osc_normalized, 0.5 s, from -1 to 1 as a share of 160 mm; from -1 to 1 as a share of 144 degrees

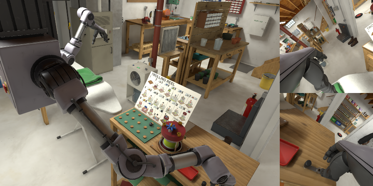R 482 -677 53, 0 0 -100, 98 -19 0, 27, tips 15 26 124, 22 68 125, 5 68 125, -11 40 66, -27 38 60. L 593 424 416, 0 0 -100, -100 0 0, 96, tips 15 12 123, 26 -105 124, 5 -106 125, -16 -106 122, -40 -102 103. Base. Camera -146 -771 805, 61 61 -51, 73 -68 7

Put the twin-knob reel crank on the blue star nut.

[-0.022, -0.011, -0.166, 0.000, 0.000, 0.000, 0.42, 0.000, 0.000, 0.000, 0.000, 0.000, 0.000, 0.000, 0.000, 0.000, 0.000, 0.000, 0.000, 0.000, 0.000, 0.000, 0.000, 0.000, 0.000, 0.000, 0.000, 0.000, -1.00, 0.000, 0.000, 0.000, 0.000, 0.000, 0.000, 0.000, 0.000, 0.000, 0.000, 0.000, 0.000, 0.000, 0.000, 0.000, 0.000, 0.000, 0.000]
